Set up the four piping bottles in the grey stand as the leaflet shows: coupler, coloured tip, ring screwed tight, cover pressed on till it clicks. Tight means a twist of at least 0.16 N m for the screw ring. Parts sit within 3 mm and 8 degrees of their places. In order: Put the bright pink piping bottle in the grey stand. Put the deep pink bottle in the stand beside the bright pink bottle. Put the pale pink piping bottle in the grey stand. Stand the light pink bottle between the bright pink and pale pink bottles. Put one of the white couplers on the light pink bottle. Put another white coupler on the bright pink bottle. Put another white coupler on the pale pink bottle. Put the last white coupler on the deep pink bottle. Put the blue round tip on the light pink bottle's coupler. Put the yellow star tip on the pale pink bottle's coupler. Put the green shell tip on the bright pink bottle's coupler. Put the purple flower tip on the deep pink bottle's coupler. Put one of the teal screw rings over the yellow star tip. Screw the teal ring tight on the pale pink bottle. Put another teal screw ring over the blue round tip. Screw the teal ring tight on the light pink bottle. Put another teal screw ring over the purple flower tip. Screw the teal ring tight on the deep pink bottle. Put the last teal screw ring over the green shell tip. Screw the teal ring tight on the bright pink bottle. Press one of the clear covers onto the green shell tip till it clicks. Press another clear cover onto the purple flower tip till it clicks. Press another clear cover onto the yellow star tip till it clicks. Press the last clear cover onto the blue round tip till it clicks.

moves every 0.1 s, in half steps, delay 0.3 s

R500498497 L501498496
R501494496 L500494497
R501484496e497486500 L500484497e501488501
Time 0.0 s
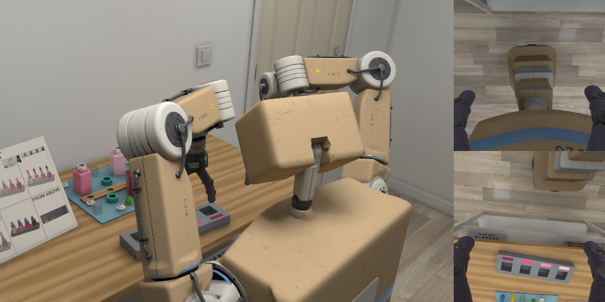C526 R539664550500600500433500426126t500426646i500574647e594593547 L491659492500600500567500574126t500575646i500426647e479590435

R501470496e497472500 L501472496e500472500
R498456496e496460502 L501458496e500458500
R498448496e496456499 L500450494e506454500
R500438497e495450493 L500438497e514450497
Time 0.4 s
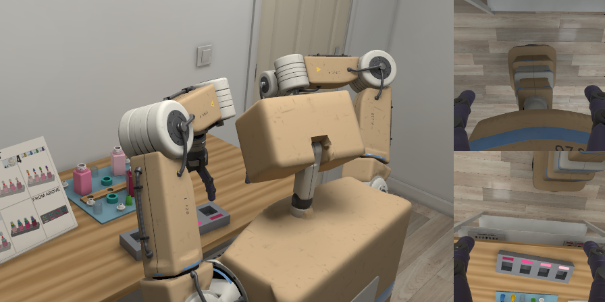C526 R539662550500600500433500426126t500426646i500574647e594592546 L491657492500600500567500574126t500575646i500426647e479589435

R501444496e497452494 L501444496e510452498
R501450496e497456500 L501452496e504456501
R500456497e496458502 L501456496e501458501
R500454497e497456500 L500454497e501456501
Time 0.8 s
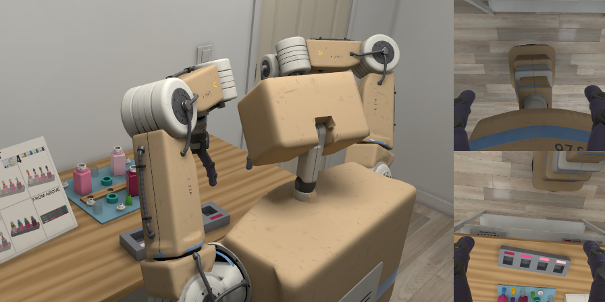C526 R538651550500600500433500426126t500426646i500574647e594583546 L491647492500600500567500574126t500575646i500426647e480580434

R500454497e497456500 L500454497e501456501
R501454496e497458503 L498456496e501458501
R501456496e497460503 L500456494e501458501
R501452496e497456500 L501452496e501456501
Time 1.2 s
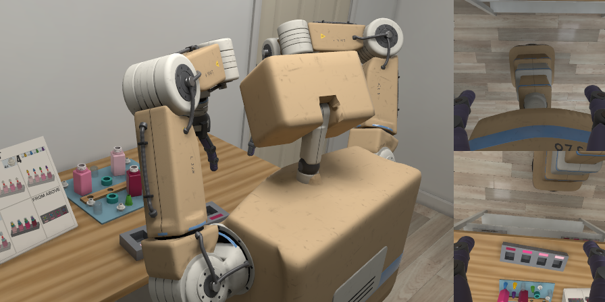C526 R539642550500600500433500426126t500426646i500574647e594574546 L491638492500600500567500574126t500575646i500426647e481570433

R500454497e496458502 L500456497e501458501
R498454496e496456502 L500454497e501456501
R498456496e496456502 L500456494e501456501
R501458496e497458503 L501458496e497458503
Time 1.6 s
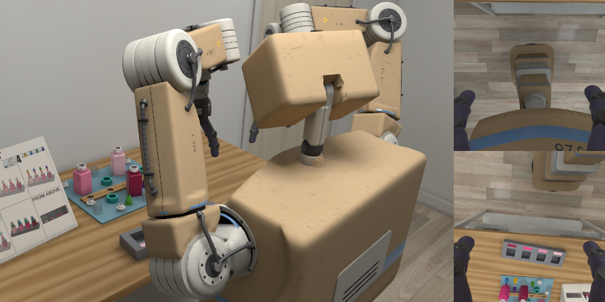C526 R539633550500600500433500426126t500426646i500574647e594565546 L491629492500600500567500574126t500575646i500426647e481561433

R501470496e499466510 L500470497e490464505
R501482496e498480509 L500482497e493478505
Le499492501
hold
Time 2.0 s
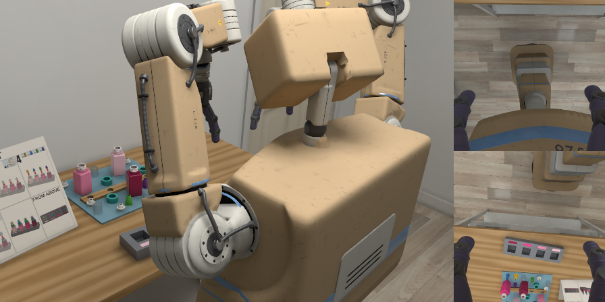C526 R539625550500600500433500426126t500426646i500574647e594556546 L491620492500600500567500574126t500575646i500426647e481552433

hold
hold
hold
B499499501
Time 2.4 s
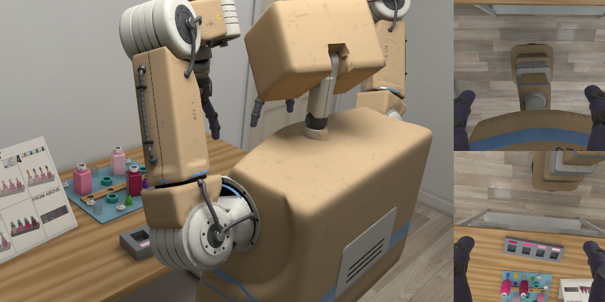C526 R539624550500600500433500426126t500426646i500574647e594554547 L491619492500600500567500574126t500575646i500426647e480549433

B498497504
L501498496 B497493508
B495490511
B493487515
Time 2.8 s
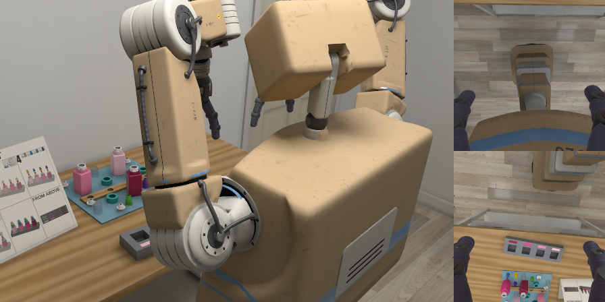C526 R538624550500600500433500426126t500426646i500574647e594554547 L491619492500600500567500574126t500575646i500426647e481549433

B492484519
B490480523
B488477527
B487474530
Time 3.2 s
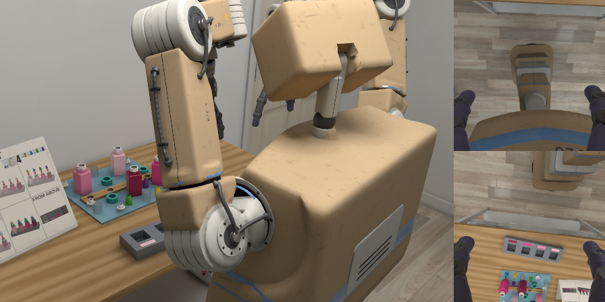C526 R540624551500600500436500423126t500426646i500574647e595554550 L494619492500600500564500576126t500575646i500426647e485549433

B486471534
B485469536
B483466540
B482463543
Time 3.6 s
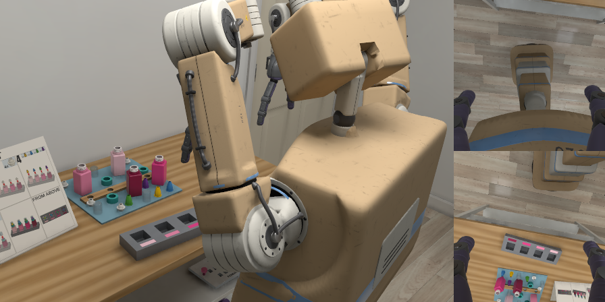C526 R542624555500600500442500418126t500426646i500574647e597554557 L501619491500600500558500581126t500575646i500426647e496549432

B481460546
B480458548
B479455551
B478454552
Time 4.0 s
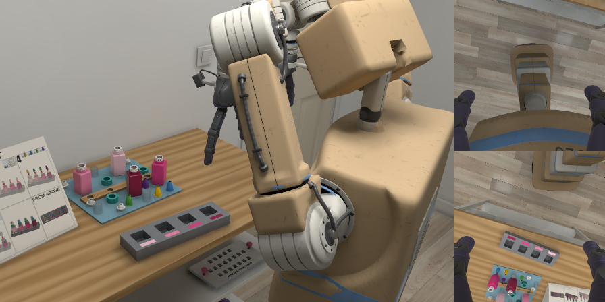C526 R544624559500600500452500412126t500426646i500574647e599554568 L511619492500600500548500588126t500575646i500426647e512549432

B477451555
B477451557
B476449559
B476448560
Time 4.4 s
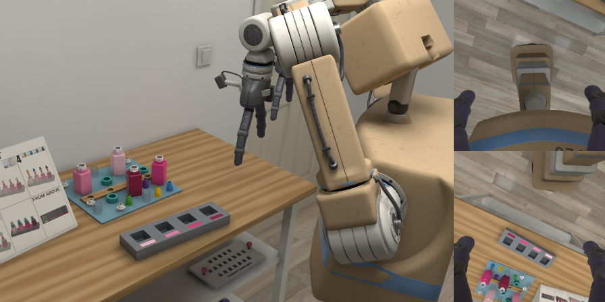C526 R546624566500600500465500406126t500426646i500574647e599554582 L523619495500600500535500594126t500575646i500426647e533549436

B475445562
B475446562
B474444564
B474443565
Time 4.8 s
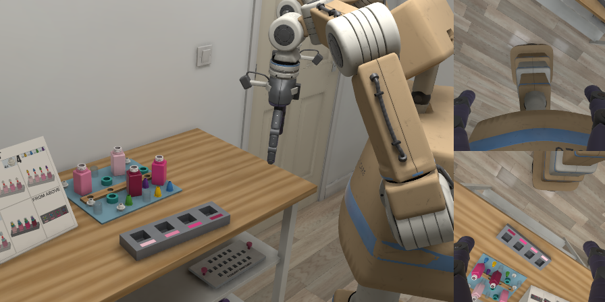C526 R547624574500600500482500402126t500426646i500574647e597554599 L537619500500600500519500598126t500575646i500426647e556549443

B474443565
B474444563
B474444564
L504498498 B475445563
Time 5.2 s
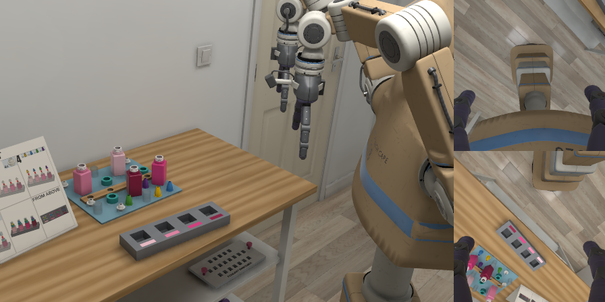C526 R547624583500600500500500400126t500426646i500574647e591554616 L550619508500600500501500600126t500575646i500426647e579549456

B475445563
B475446562
B475447561
B476448560
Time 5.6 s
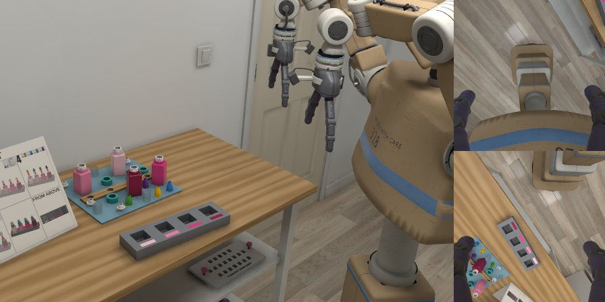C526 R545624592500600500518500402126t500426646i500574647e583554632 L562619518500600500482500598126t500575646i500426647e600549472

B476448559
B477451556
B478452554
B479454553
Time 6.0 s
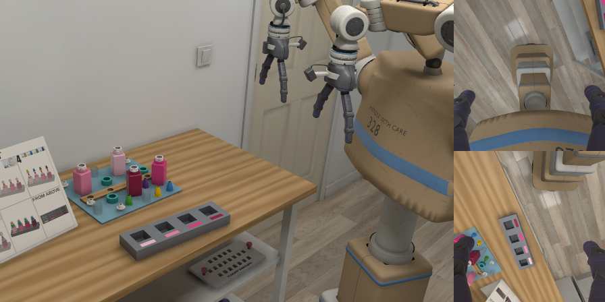C526 R542624599500600500535500406126t500426646i500574647e572554645 L572619530500600500465500594126t500575646i500426647e617549491

B479456551
B480458549
B481461544
B482463542
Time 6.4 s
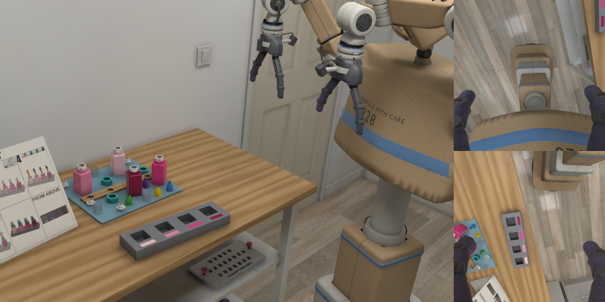C526 R538624605500600500549500413126t500426646i500574647e561554656 L578619542500600500451500587126t500575646i500426647e629549511

B483466539
B485468537
B486471534
B487475530
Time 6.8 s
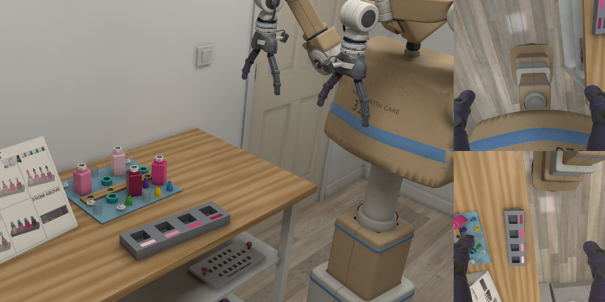C526 R535624610500600500560500420126t500426646i500574647e550554663 L582619552500600500441500581126t500575646i500426647e637549528

B488478526
B490480522
B492484518
B494487515
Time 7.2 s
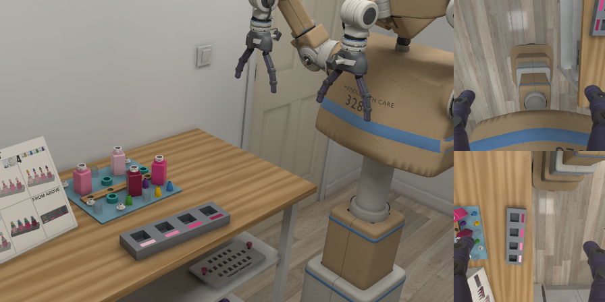C526 R531624613500600500567500426126t500426646i500574647e541554668 L584619560500600500433500575126t500575646i500426647e641549542

B496491511
B497494507
B498497504
hold
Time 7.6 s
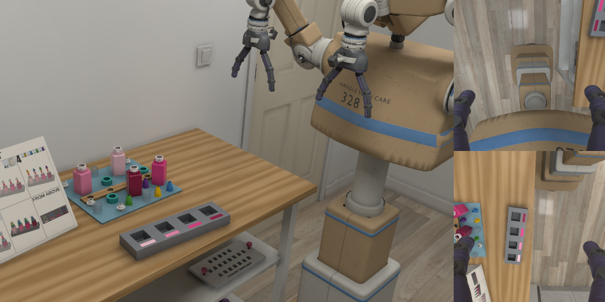C526 R530624615500600500571500429126t500426646i500574647e536554670 L585619564500600500430500571126t500575646i500426647e643549550

hold
hold
hold
hold
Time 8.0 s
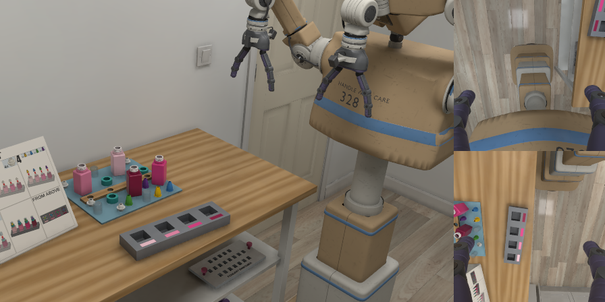C526 R529624615500600500571500430126t500426646i500574647e535554670 L585619565500600500429500570126t500575646i500426647e644549552

R497496500499500501500
R486492501493500505500
R470488500489500506500e501502523
R452482502483502509500e503504535
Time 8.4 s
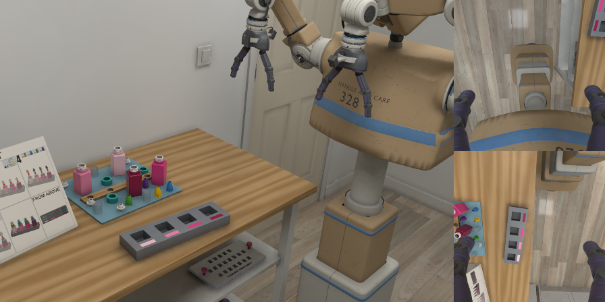C526 R529624615500600500571500430126t500426646i500574647e535554671 L585619565500600500429500571126t500575646i500426647e643549552

R432478506478502512500e503506547
R414472511471502517500e503512559
R400468517468504523500e503518565
R384464526464506527500e502528575
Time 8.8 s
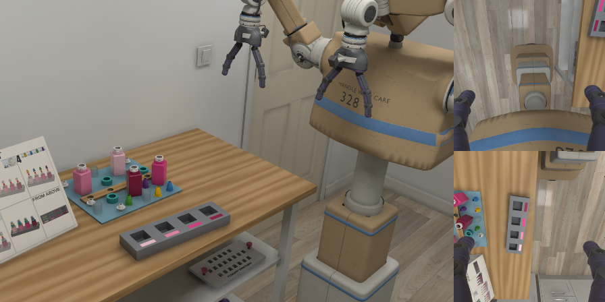C526 R521621615495599490571497430126t500426646i500574647e535554675 L585619565500600500429500571126t500575646i500426647e643549552

R363458537456512533500e500544586
R339450545445520539500e494564598
R330446550437532540500e486586595
R327444550427544536500e476608586
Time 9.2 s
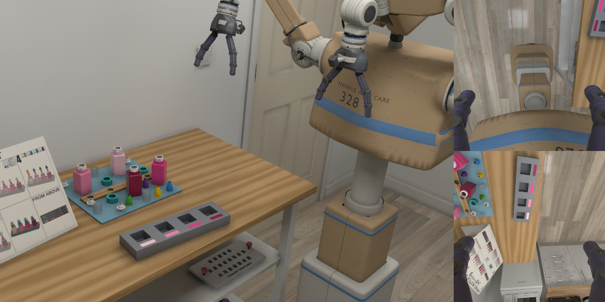C526 R498615619480593468570490429126t500426646i500574647e536558688 L585619565500600500429500571126t500575646i500426647e643549552

R335446547421552530500e468624568
R339452548415558522500e461638548
R348464551411564514500e457640523
R358484549411566505500
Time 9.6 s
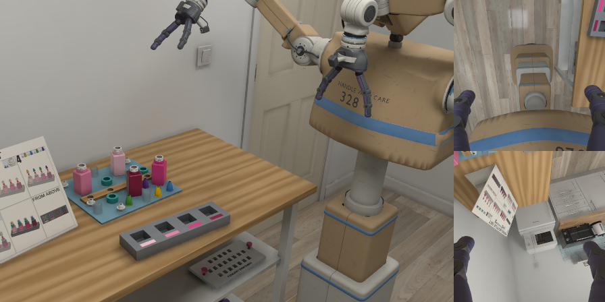C526 R462604628450562440556471423126t500426646i500574647e533574707 L585619565500600500429500571126t500575646i500426647e644549552

R374506540415564498500
R387526526415562490500e446638443
R406536508416560483500e451618423
R424542501413562477500e456600406
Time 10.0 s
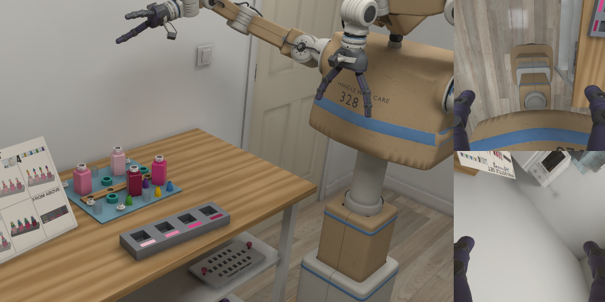C526 R430598639420521443527429435126t500426646i500574647e526600713 L585619565500600500429500571126t500575646i500426647e644549551

R442542501408564470500
R458540513401566463500
R473546532395568455500
R490562553392572450500
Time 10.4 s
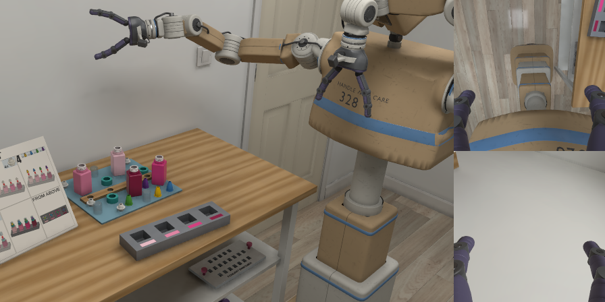C526 R410606642404508473496402483126t500426646i500574647e516624700 L585619565500600500429500571126t500575646i500426647e644549551

R508582562396572442500
R526600554402566438500
R540606534415556439500
R547600513430546444500
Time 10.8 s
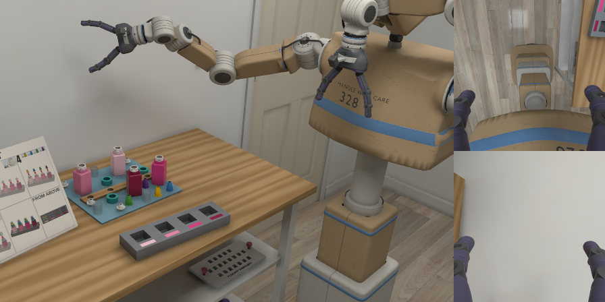C526 R405618650406533504476422558126t500426646i500574647e510635678 L585619565500600500429500571126t500575646i500426647e644549551

R549582496444536452500
R546564488459526459500
R539546484470518467500
R528528487481512477500
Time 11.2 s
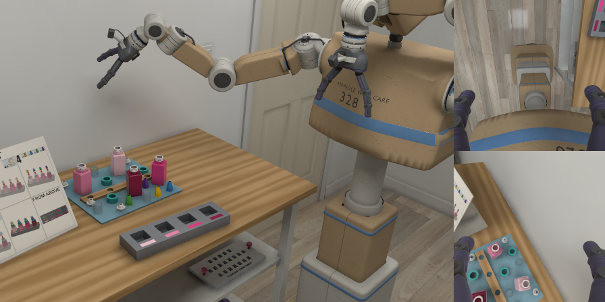C526 R412640656430571504483477596126t500426646i500574647e509636664 L585619565500600500429500571126t500575646i500426647e644549552

R517512494
R508502500497502497500
hold
hold
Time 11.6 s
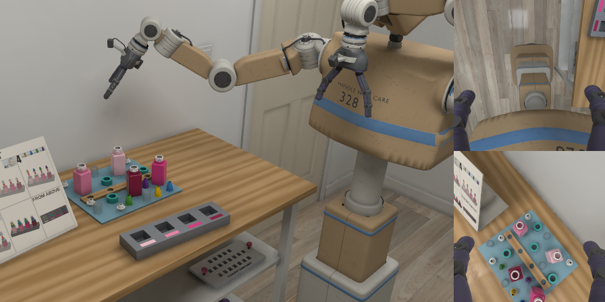C526 R419650653445584496492499600126t500426646i500574647e509636660 L585619565500600500429500571126t500575646i500426647e644549551

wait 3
R507492501
R508492500
R508492500
hold
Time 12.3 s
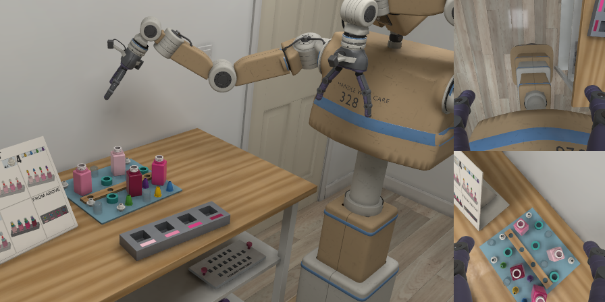C526 R419650653446584496492500600126t500426646i500574647e509636660 L585619565500600500429500571126t500575646i500426647e644549551

hold
R504496501
R510506504500502500500t500510500i500490500
R522524506500504500500t500512500i500488500
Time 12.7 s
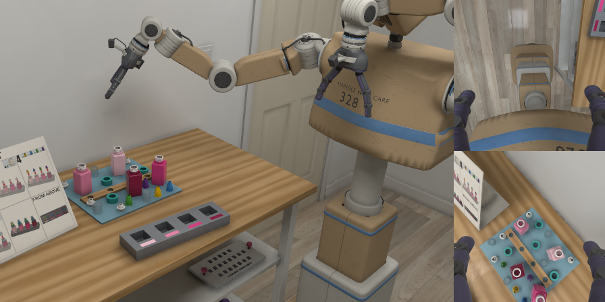C526 R420649653446584496492500600126t500426646i500574647e510636660 L585619565500600500429500571126t500575646i500426647e644549551

R536546511500508500500t500511500i500489500
R550566516500510500500t500508499i500490499
R558580520500514500500t500506500i500489500
R562586521500514500500t500505500i500489500
R560586523501514499500t500506500i500488500
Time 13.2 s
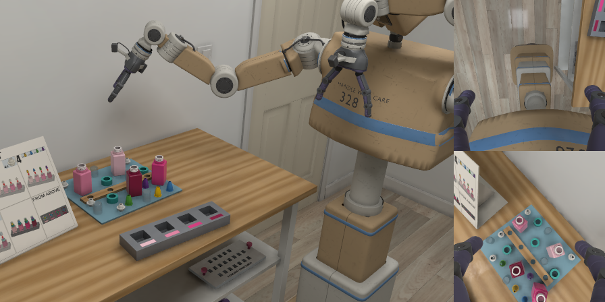C526 R423655654445584497495500600109t500437646i500562647e512642660 L585619565500600500429500571126t500575646i500426647e644549551

R560588523501514499500t500507500i500489500
R562590521501516499500t500508500i500489500
R562588521500516500500t500508500i500488500
R562588521500516500500t500508500i500488500
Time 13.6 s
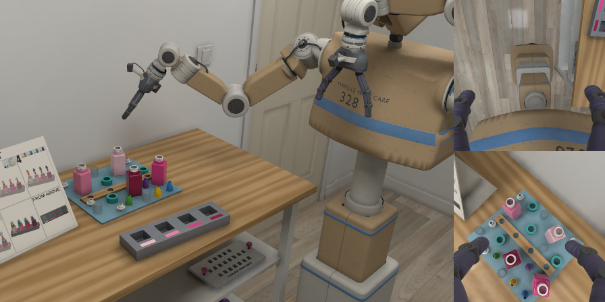C526 R434672659445584502505500600089t500444646i500550647e523660664 L585619565500600500429500571126t500575646i500426647e644549552

R562588521500514500500t500508500i500488500
R558584520501514499500t500508500i500495500
R553574519501512499500t500511500i500495500
R545560516500510500500t500512500
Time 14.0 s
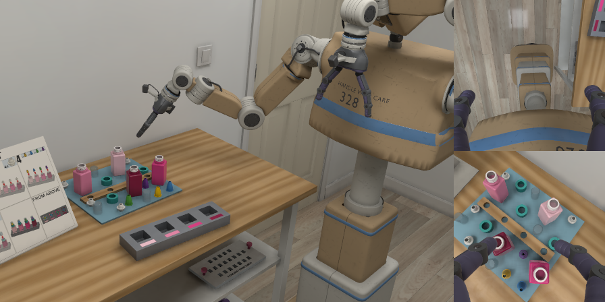C526 R446691663446584508516500599065t500454646i500536647e538672671 L585619565500600500429500571126t500575646i500426647e644549552

R533542511500508500500t500502500i500495499
R520526508t500509498i500483496
R511512502t500503499i500496499
R506500500t500512498i500488497
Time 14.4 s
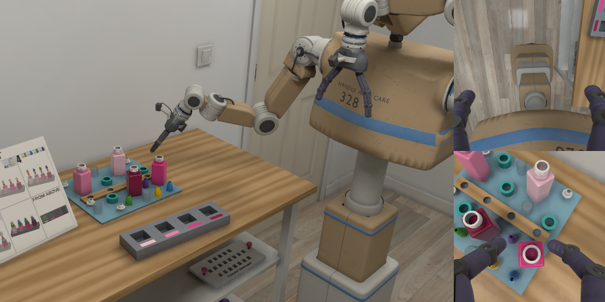C526 R456707667447584513524500597046t500467646i500529647e550678676 L585619565500600500429500571126t500575646i500426647e644549552

Rt500500501i500508502
hold
hold
hold
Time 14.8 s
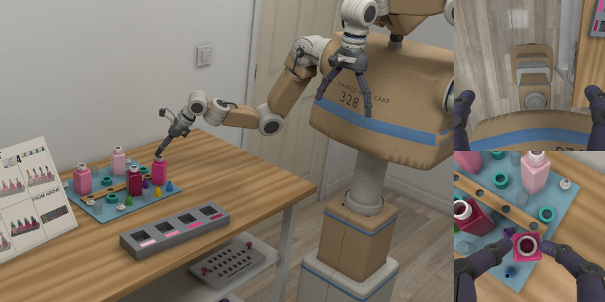C526 R459711668448584514526500597030t500473645i500519645e553679677 L585619565500600500429500571126t500575646i500426647e643549552

Ri500502500
R500496500
hold
hold
